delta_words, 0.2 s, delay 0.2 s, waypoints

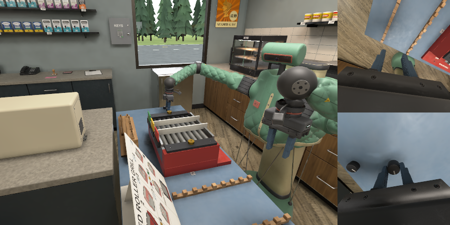R -7 558 1370, -7 100 -1, 28 1 -96, 31. L 336 331 476, 0 100 0, -50 0 86, 42. Base. Camera 613, 0 40 92, 100 0 0

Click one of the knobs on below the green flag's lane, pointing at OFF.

R right 44 up 8 near 45 ccw 1 close 10 L right 0 B500500500
